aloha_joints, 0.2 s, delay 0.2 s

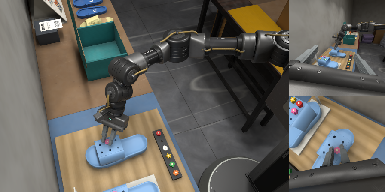R joints 82 32 -76 58 -65 0 -112, 734 -261 957, 37 37 -85, 70 -71 0, 19. L joints 43 51 -17 126 -47 8 -114, 509 167 1200, 39 -92 -7, -89 -35 -31, 110. Torso joints 745. Camera 787 211 1878, -22 -54 -81, -94 34 3
[0.752, 0.886, -0.296, 2.192, -0.818, 0.148, -1.985, 1.00, 1.424, 0.555, -1.318, 1.007, -1.138, 0.002, -1.961, 0.17, 0.745]

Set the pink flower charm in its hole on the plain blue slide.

[0.753, 0.885, -0.297, 2.192, -0.818, 0.147, -1.985, 1.00, 1.419, 0.559, -1.317, 1.011, -1.134, 0.000, -1.961, 0.31, 0.744]
